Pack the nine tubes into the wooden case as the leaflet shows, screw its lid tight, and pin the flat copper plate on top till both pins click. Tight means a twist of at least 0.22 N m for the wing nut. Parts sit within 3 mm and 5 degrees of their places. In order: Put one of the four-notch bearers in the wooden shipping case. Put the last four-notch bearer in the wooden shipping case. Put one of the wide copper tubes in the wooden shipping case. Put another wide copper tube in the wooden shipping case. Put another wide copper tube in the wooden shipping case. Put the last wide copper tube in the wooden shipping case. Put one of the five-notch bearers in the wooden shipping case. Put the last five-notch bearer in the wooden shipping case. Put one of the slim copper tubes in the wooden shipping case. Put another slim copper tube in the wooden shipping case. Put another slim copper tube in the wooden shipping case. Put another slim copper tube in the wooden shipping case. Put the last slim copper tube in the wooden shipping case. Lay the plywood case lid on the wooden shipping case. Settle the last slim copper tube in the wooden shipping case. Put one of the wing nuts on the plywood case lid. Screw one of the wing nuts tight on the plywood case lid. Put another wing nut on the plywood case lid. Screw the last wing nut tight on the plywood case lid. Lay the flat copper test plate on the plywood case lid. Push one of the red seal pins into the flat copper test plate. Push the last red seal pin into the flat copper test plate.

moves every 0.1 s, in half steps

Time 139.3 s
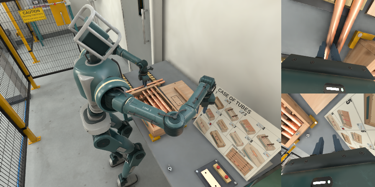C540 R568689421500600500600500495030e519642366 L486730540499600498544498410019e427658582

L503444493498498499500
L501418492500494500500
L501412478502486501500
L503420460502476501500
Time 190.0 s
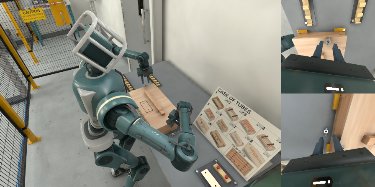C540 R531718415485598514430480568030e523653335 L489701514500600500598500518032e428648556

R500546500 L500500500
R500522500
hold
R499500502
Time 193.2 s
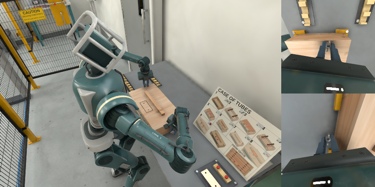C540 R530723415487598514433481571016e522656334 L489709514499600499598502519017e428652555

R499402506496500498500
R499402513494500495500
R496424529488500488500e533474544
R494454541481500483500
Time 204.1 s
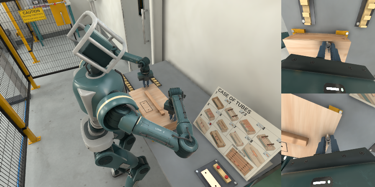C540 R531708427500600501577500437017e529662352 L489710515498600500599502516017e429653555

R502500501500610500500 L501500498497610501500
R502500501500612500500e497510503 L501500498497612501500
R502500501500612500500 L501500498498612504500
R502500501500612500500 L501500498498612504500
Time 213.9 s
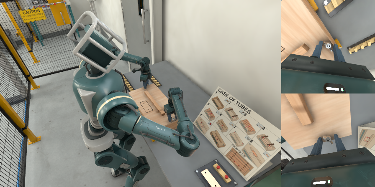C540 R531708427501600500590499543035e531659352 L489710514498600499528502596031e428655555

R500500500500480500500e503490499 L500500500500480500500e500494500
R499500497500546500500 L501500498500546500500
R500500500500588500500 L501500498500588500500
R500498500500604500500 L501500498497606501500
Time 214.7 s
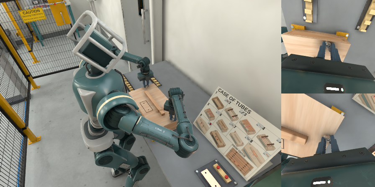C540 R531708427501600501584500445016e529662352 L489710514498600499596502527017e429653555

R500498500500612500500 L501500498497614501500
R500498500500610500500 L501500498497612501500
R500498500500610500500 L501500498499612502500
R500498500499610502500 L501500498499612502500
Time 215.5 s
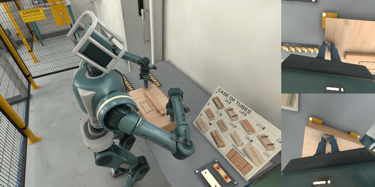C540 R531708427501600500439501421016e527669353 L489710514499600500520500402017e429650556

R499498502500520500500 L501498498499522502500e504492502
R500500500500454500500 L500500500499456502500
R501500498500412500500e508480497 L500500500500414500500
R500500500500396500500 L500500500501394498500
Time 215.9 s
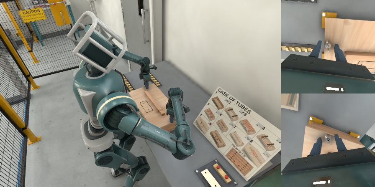C540 R531708427501600501456501410046e527668353 L489710514498600499537500407046e429650556

R500500500500390500500 L500500500501390498500
R500500500500390500500 L500500500500390500500
R501500498500390500500 L500500500502390501500
R500500500500390500500 L500500500503388499500
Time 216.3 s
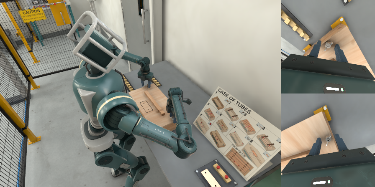C540 R531708427501600501526500403046e529664352 L489710514498600499590501456046e429652555

R500500500500390500500 L500500500501388498500e498502499
R500500500500388500500 L500500500501388498500
R500500500500388500500 L500500500501388498500
R500500500500388500500e507480499 L500500500501390498500
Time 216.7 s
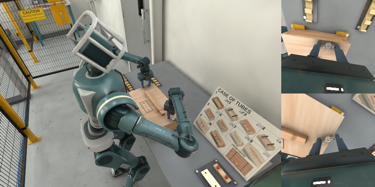C540 R531708427500600500593500464046e530661352 L489710514499600499589502546046e428653555

R500500500500390500500 L500500500502390501500
R500500500500392500463 L500500500502392501463
R500500500500396500500 L500500500501396498500e501502498
R500500500500412500500 L500500500501412498500
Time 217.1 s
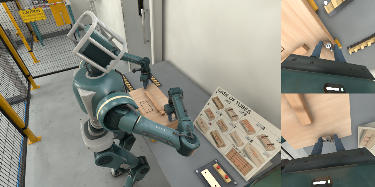C540 R531708427500600500590499543032e531658352 L490710515498600499528501596033e428655555

R498500499500448500500 L497500497500448500500
R501500498501482498500 L498500495500482500500
hold
R503500499500500500500
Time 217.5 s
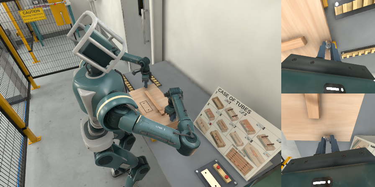C540 R531708427501600500578499563017e531658352 L489710514498600499504501600017e428655555

hold
hold
R503500499500534500500 L501500498500534500500
R503500499500570500500 L501500498499570502500
R503498499500594500500 L500500500499594502500
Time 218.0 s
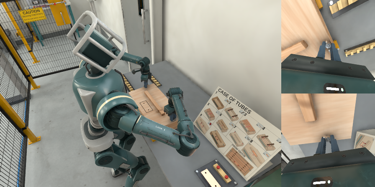C540 R531708427500600500591499543017e531658352 L489710514498600499529501596017e428655555

R501498498500606500500 L500500500497606501500
R501498498500612500500e497508501 L500500500497610501500
R501498498500614500500 L500500500499610502500
R501498498500614500500 L500500500499612502500
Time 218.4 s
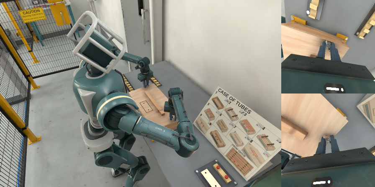C540 R531708427501600501593500464017e530661352 L489710514498600499589502546017e428653555

R500498500500614500500 L500500500499612502500
R500498500499614502500 L502500501499610502500
R500498500499612502500 L502500501499610502500
R500498500500610500500e497510503 L502500501497612501500e504486502
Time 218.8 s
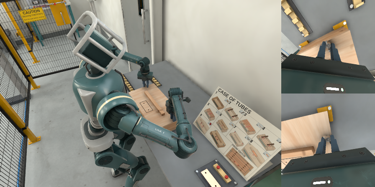C540 R531708427501600500545500410017e529665352 L489710514499600499597501475017e428652555

R500498500500610500500 L502498501499612502500
R499498502500610500500 L502498501499610502500
R499498502500610500500 L502498501499608502500
R499498502500602500500 L503498499499602502500
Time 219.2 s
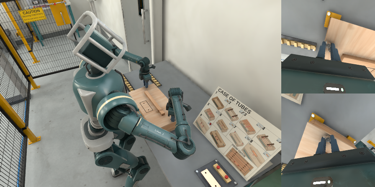C540 R531708427501600500455501411017e527668353 L489710514498600499537500407017e429650556

R499498502500582500529e497508503 L503498499499584502529
R499498502500520500500 L503498499500520500500
R500500500500454500500 L503498499501454498500
R500500500500414500500 L500502500500414500500
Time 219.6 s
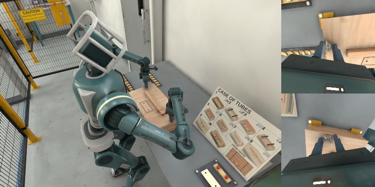C540 R531708427501600500434501425035e527668353 L489710514498600499513500401031e429650556

R500500500500396500500 L500500500500396500500
R500500500500390500500 L500500500501390498500
R500500500500390500500 L500500500501390498500e498504499
R500500500500388500500 L500500500501388498500
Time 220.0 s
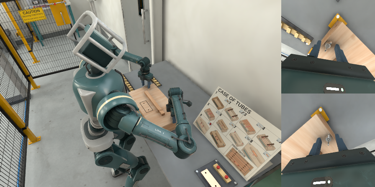C540 R531708427501600501516500401046e528665352 L489710514498600499584501446046e429651556

R500500500500388500500 L500500500503388499500
R500500500500388500500 L500500500502388501500
R501500498500388500500e507480499 L500500500500388500500e498502499
R500500500500388500500 L500500500501388498500
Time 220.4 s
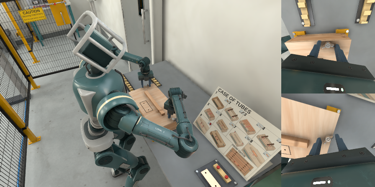C540 R531708427501600501584500446046e530662352 L489710514498600499596502527046e429653555

R500500500500390500500 L500500500501390498500
R500500500500390500500 L500500500501390498500
R500500500500392500463 L500500500503390499463
R498500499500398500500 L500500500502398501500
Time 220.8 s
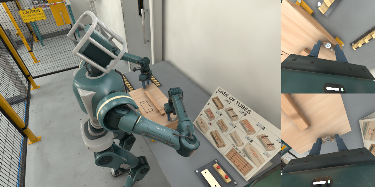C540 R531708427500600501597499525044e530659352 L489710514498600499545501589042e428654555

R500500500500416500500 L500500500500418500500
R500500500500480500500 L500500500500480500500
R500500500500548500500e500500500 L499500497500546500500e501490503
R502500501500588500500 L501500498500588500500
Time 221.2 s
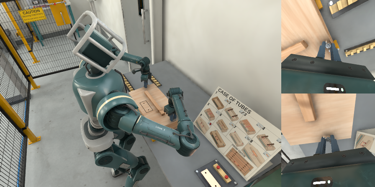C540 R531708427500600500591499542017e531658352 L489710514498600499528501596017e428654555

R500500500500604500500 L501500498497606501500
R500500500500610500500 L500500500497612501500
R500500500500612500500 L500500500497612501500
R500500500500612500500 L500500500497612501500
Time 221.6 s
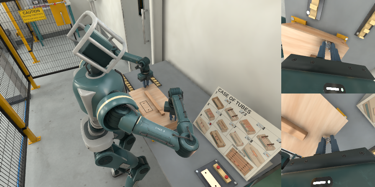C540 R531708427501600501593500463016e530661352 L489710514498600499589502545017e428653555

R500498500500612500500e497510503 L500500500499610502500
R500498500500612500500 L502500501499610502500
R500498500499610502500 L502500501499610502500
R500498500499610502500 L502500501499612502500
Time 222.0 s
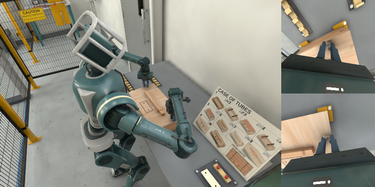C540 R531708427501600501536500407016e529664352 L489710514498600499594501465017e429652555

R500498500500612500500 L502500501499612502500
R500498500500612500500e497510503 L502500501497612501500
R499498502500610500500 L502500501497610501500
R499498502500602500500 L503500499499602502500
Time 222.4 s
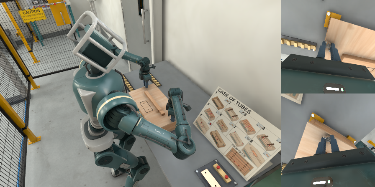C540 R531708427501600500455501411016e528667353 L489710514498600499537500407017e429650556

R499498502500588500500 L503500499500588500500e504488502
R499498502500552500500 L503500499498554499500
R499498502500518500500
hold
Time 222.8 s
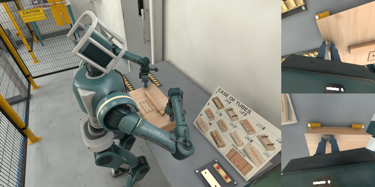C540 R531708427501600500422501437016e527670353 L489710514498600499495499400017e429649556

hold
R501498503500466500529 L503500499500466500529
R499498502500430500500 L503500499501430498500
R500500500500406500500 L500500500501406498500
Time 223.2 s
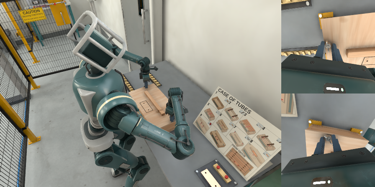C540 R531708427501600500434501425024e527669353 L489710514498600499512499401025e429649556

R500500500500396500500 L500500500500396500500
R501500498500390500500 L500500500500390500500
R501500498500390500500e508478497 L500500500501390498500
R500500500500390500500 L500500500503390499500
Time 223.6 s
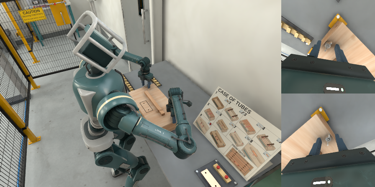C540 R531708427501600501516501401045e529665352 L489710514498600499585501447046e429651555

R500500500500390500500 L500500500501390498500e500498500
R500500500500388500500 L500500500501388498500
R500500500500388500500 L500498500500388500500
R498500499500390500500 L500500500500390500500
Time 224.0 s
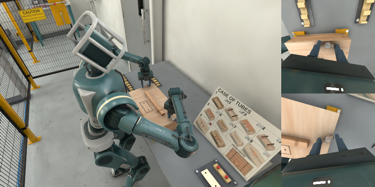C540 R531708427501600501578500437045e530662352 L489710514498600499599502517046e429652555

R500500500500390500500 L500502500503388499500
R500500500500390500500 L500500500503390499500
R500500500500390500463e506482501 L500500500501392498463
R500500500500398500500 L500500500501398498500
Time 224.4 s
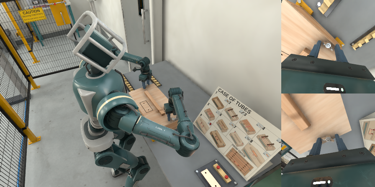C540 R531708427500600501597500525040e531659352 L489710514498600499546501589043e428654555

R500500500500416500500 L498500499500410500500
R500500500500474500500 L501500498500446500500
R503500499501536498500 L500500500500486500500
R502500501500580500500 L501500498500526500500
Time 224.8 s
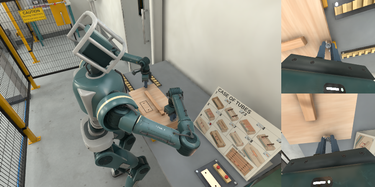C540 R531708427500600500589499546017e531658352 L489710514498600499505501600017e428655555

R500500500500602500500 L501500498500556500500e504488502
R500500500500610500500 L501500498499578502500
R500500500500612500500 L501500498499592502500
R500498500500610500500e497508501 L500500500497596501500
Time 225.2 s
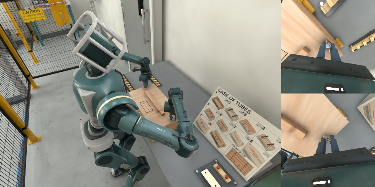C540 R531708427501600501595500468016e530661352 L489710514498600500555501583017e429654555

R500498500500606500500 L500500500497596501500
R500498500500592500500 L500500500497586501500
R500498500499576502500 L500500500499572502500
R500498500499566502500 L500500500499562502500
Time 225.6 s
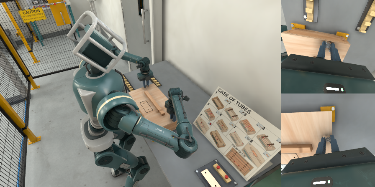C540 R531708427501600501553500415016e529663352 L489710514498600499594502534017e428652555

R500498500500560500500 L502500501499560502500
R500498500500556500500 L502500501499558502500
R500498500500554500500 L502500501500554500500
R500498500500550500500 L502500501500550500500
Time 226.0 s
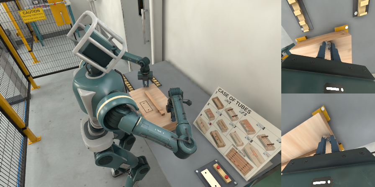C540 R531708427501600500512500401016e528665352 L489710514498600499600502491017e429652555

R499498502500548500500 L502500501499548502500
R499498502500546500500e501500503 L502500501499546502500
R499498502500544500500 L502500501500544500500
R499498502500542500500 L503500499498542499500
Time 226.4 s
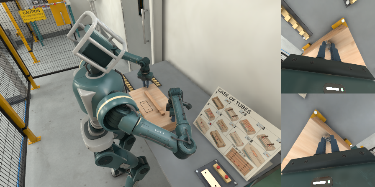C540 R531708427501600500478501403016e528666352 L489710514498600499591502458017e429651555

R499498502500540500500 L503500499498540499500
R499498502500540500500 L503500499500540500500
R499498502500538500500 L502500501500538500500
R499498502500524500500 L503500499500526500500
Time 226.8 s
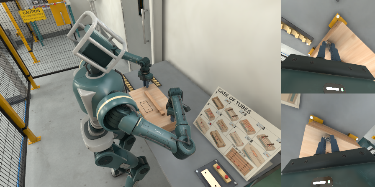C540 R531708427501600500451500413017e528668353 L489710514498600499575501434017e429651556

hold
R499498502502504501500
hold
hold
L500500500500500500500
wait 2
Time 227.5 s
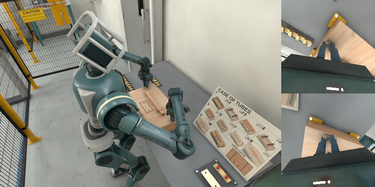C540 R531708427501600500448500415017e527668353 L489710514498600499573501431017e429651556

hold
R499498502500502500525 L500500500500500500525
hold
hold
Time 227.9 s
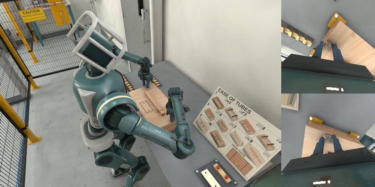C540 R531708427501600500447500415033e528668353 L489710514498600499573501431036e429651556

hold
hold
hold
R501500498
R501484498 L500488500
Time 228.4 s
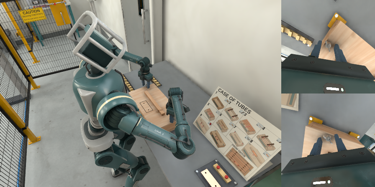C540 R531708427501600500447500415042e527668353 L489710514498600499573501431042e429651556

R500462500500500500511e511476501 L502470501500502500500
R504438495500494500500e520446494 L498448504
R508424488500488500500e524422487 L493434510
R512438475500478500500e511436476 L480432528
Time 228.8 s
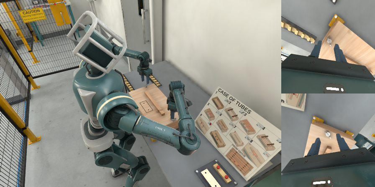C540 R532696426501600500451501413053e531657352 L489700515498600499572501431042e428647556

R515464463500468500500e495462463 L470438548501500498500
R517484457499462502500 L465456559
R520496456499462502500 L464476560
R520504456500462500500 L471486548
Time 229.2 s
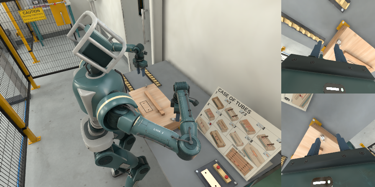C540 R536691416500600500478501402053e529652343 L481690528500600499572500431042e415642558

R519506458500462500500 L479492532
R519508458500462500500 L488496517503498499500
R520512456500462500500
R520514456500462500500 L500500500500500500500
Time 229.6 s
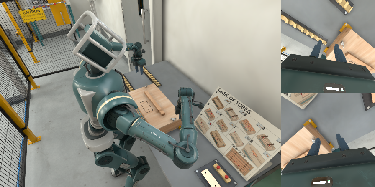C540 R540693406500600501508501400053e524650335 L478689531500600500572500431042e410641558

R520514456500462500500
R517514457500462500500
R517516457500462500500
R520516456500462500500
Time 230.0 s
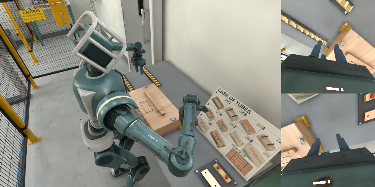C540 R544697397500600501536501407053e519649327 L478689531500600500572500431042e410641558

R520516456500462500500
R519516458500462500500
R519516458500462500500
R520516456500462500500
